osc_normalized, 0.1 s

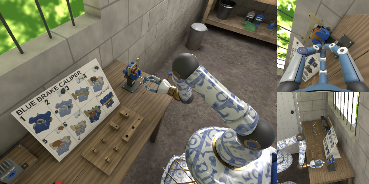R 579 -169 109, 100 2 -1, -1 0 -100, 8, tips 0 -11 146, 10 7 147, -10 7 146. Base. Camera 299 450 786, 30 -58 -76, -85 -52 5

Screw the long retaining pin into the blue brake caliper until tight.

[0.000, 0.000, 0.000, 0.000, 0.000, 0.000, 1.00, 0.000, 0.006, 0.001, 0.000, 0.000, 0.000, 0.000, 0.000, 0.000, 0.000, 0.000, 0.000]
